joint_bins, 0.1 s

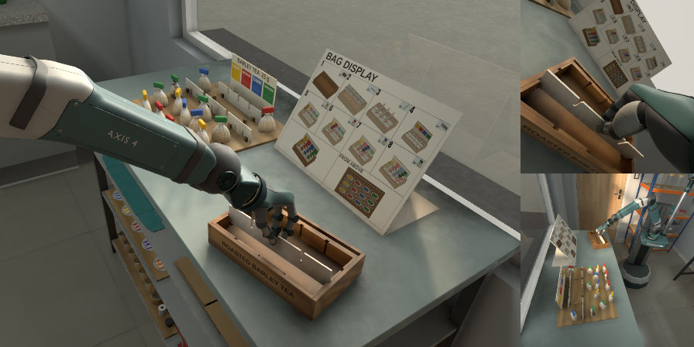R joints 77 27 101 10 -14, 205 -600 77, -12 -13 -98, 41 -91 7, 0, tips 15 38 125, 21 51 126, 4 53 124. Torso joints 473. Base. Camera -355 -358 642, 77 -28 -57, -31 -95 5

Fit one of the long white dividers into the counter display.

128 129 128 127 128 1 128 128 128 128 128 128 128 128 128 128 128 128 128
